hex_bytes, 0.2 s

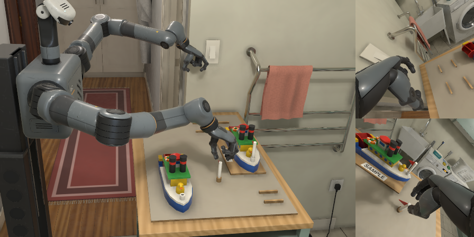R 192 720 1229, 0 100 0, 99 0 12, 24, tips 17 26 123, 25 67 125, 6 67 124, -13 40 67. L 103 579 1775, 0 100 0, -93 0 -37, 32, tips 17 -13 109, 27 -79 110, 6 -44 74, -13 -40 67. Base. Camera 1711, 2 42 91, 100 -4 0

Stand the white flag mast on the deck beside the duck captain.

8027E9881800800800BF7800800800800800800800800800800800800800800800800800800AB4800800800800800800800800800800800800800800800
